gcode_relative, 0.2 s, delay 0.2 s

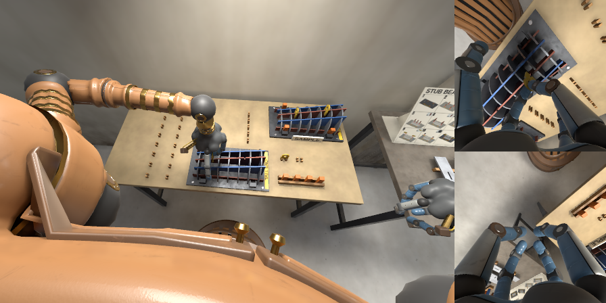R 378 -516 247, 0 0 -100, 97 23 0, 28, tips 0 -24 179, 24 0 179, 0 24 179, -24 0 179. L 439 193 149, -1 -4 -100, -21 98 -3, 0, tips 0 7 178, 115 0 177, 0 -10 179, -115 0 177. Base. Head 17 62. Camera 96 18 867, 45 14 -88, 29 -96 0

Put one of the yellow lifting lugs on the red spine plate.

T1 G91 G1 X0.0 Y0.0 Z0.0 A0.0 B0.0 C0.0 S28.9
T2 G91 G1 X-0.4 Y-0.4 Z-4.0
